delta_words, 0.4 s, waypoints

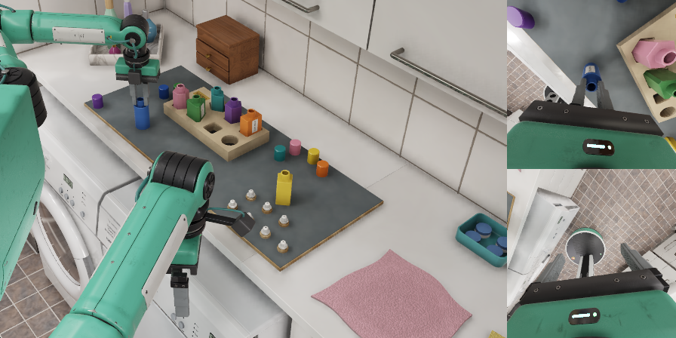R -81 796 697, 0 100 0, -3 0 -100, 110. L -281 1000 1524, 0 100 0, 100 0 -8, 21. Base. Camera 1101, 2 63 78, 100 -3 0

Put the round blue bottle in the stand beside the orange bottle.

R right 0 tipaway 0 L right 45 up 32 near 18 tipaway 0 close 21 B500500500
